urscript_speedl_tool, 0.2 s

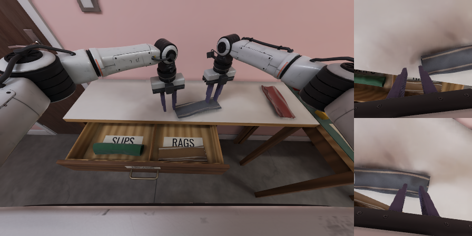R 181 430 460, 0 100 0, 96 0 29, 35. L -38 425 395, -1 100 0, 96 1 27, 35. Base. Head 0 52. Camera 1275, 0 79 61, 100 0 0

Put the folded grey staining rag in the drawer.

speedl(in_tool([0.000, 0.120, 0.014, 0.00, 0.00, 0.00]), a=5) # right
rq_move(185) # right
speedl(in_tool([0.008, 0.144, 0.026, -0.03, -0.01, -0.08]), a=5) # left
rq_move(185) # left
set_base([0.000, 0.000, 0.00])
set_head([0.00, 0.00])
